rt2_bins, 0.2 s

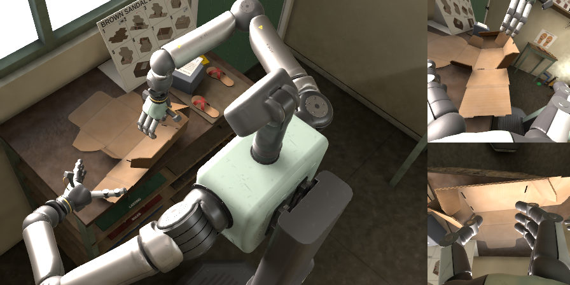R 502 -83 1021, 6 2 -100, -12 99 2, 59, tips 0 -39 145, 23 38 146, 0 38 146, -23 37 147. L 495 154 971, 4 -99 -17, -95 -9 31, 126, tips 0 102 125, 23 -103 128, 0 -103 128, -23 -100 130. Base. Camera -234 608 2348, 34 -47 -81, -74 -67 8

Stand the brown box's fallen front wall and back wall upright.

0 130 128 127 128 128 128 134 128 128 128 128 128 128 128 128 128 128 128 128 130 128 127 128 128 128 0 128 128 128 128 128 128 128 128 128 128 128 128 148 128 128
